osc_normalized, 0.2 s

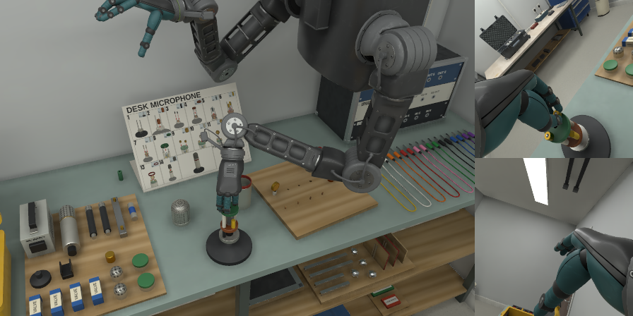R 583 -62 629, 76 30 -57, 61 -7 79, 96, tips 15 -12 123, 21 106 124, 4 106 125, -13 107 122. L 412 121 185, 1 -1 -100, -46 -89 0, 2, tips 15 -37 124, 24 -55 125, 6 -54 125, -10 -43 56. Base. Camera 734 885 1009, -33 -71 -62, -91 41 2

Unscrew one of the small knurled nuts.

[0.000, 0.000, 0.000, 0.000, 0.000, 0.000, -1.00, 0.000, 0.000, 0.000, 0.000, 0.000, 0.000, 0.000, 0.000, 0.000, 0.000, 0.000, 0.000, 0.000, 0.000, 0.000, 0.000, 0.000, 0.000, 1.00, -0.007, 0.019, 0.010, 0.008, -0.021, 0.013, 0.000, 0.000, 0.000, 0.000, 0.000, 0.000, 0.000, 0.000, 0.000]
